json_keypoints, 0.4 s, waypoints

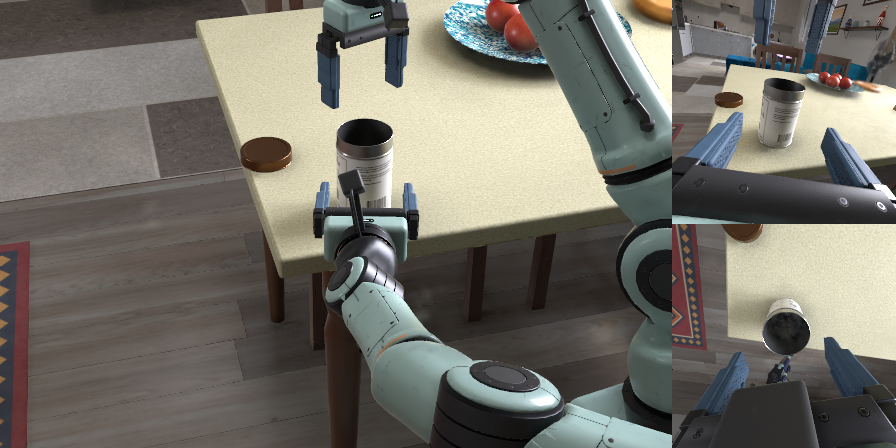R 110 -650 946, 0 0 -100, -94 -34 0, 94. L 139 -526 856, -29 -95 -10, -96 29 0, 94. Camera 421 394 1497, -21 -79 -58, -97 26 0
{"right": {"points": [109.5, -649.6, 1066.3, 163.2, -630.3, 946.3, 56.1, -669.3, 946.2]}, "left": {"points": [174.4, -411.9, 867.9, 84.9, -509.4, 855.9, 193.9, -542.8, 855.6]}}

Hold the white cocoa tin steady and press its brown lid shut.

{"right": {"points": [105.0, -649.6, 982.6, 158.7, -630.1, 862.6, 51.6, -669.2, 862.5]}, "left": {"points": [174.3, -412.1, 867.9, 84.8, -509.5, 855.9, 193.8, -542.9, 855.6]}}
